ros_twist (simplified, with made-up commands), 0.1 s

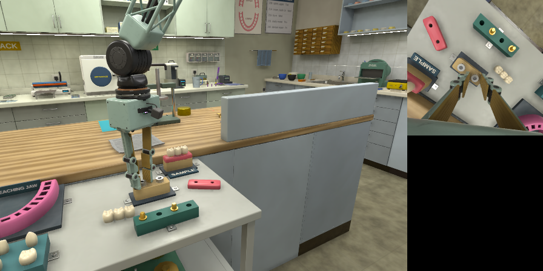R 647 532 70, 0 0 -100, -51 86 0, 35. Camera -17 657 408, 85 -43 -31, -45 -89 -1

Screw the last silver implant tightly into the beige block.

twist: {linear: {x: 0.000, y: 0.000, z: 0.000}, angular: {x: 0.00, y: 0.00, z: 1.54}}
gripper: {position: 0.035}
